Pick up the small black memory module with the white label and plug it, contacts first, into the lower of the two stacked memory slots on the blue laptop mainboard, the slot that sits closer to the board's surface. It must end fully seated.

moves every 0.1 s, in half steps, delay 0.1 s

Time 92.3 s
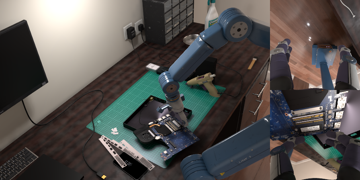C538 R529726483519597512457497590056t500464635i512537637m488536637e583615484 L525706354500600500485500599126t500575645i512426647m488426647e602612366

R495480504501498504500
R485484510505496507500
R477488513508494510500
R474494515509494512500
R478500511506494510500
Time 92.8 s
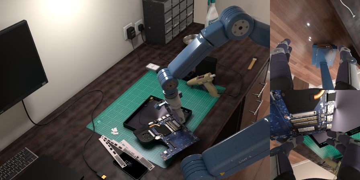C538 R524722485513598517454491588059t500462637i512538638m488538638e584613484 L525706354500600500485500599126t500575645i512426647m488426647e602612366

R486506508503496507500
R494506507
R500506504501498502500
hold
R504498500503500501500
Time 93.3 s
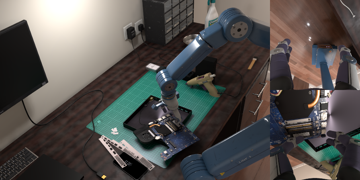C538 R520724486509598519452487587059t500462637i512538638m488538638e583614484 L525706354500600500485500599126t500575645i512426647m488426647e602612366

hold
hold
R503498503
hold
hold
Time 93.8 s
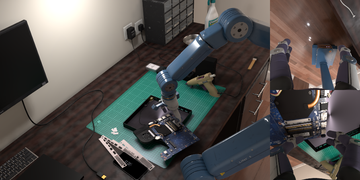C538 R520724486508598520452487587059t500462637i512538638m488538638e583615483 L525706354500600500485500599126t500575645i512426647m488426647e602612366

hold
R504500500
R504502500
R503504501
R503504503
R503504503
R505504502
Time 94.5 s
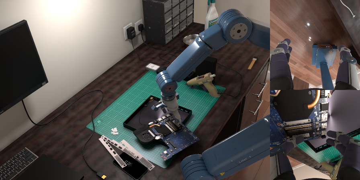C538 R520725486508598520452487587059t500462637i512538638m488538638e582615483 L525706354500600500485500599126t500575645i512426647m488426647e602612366

R504504500
R503506501
R503508503t500498501
R503508503
R505508502500500500500
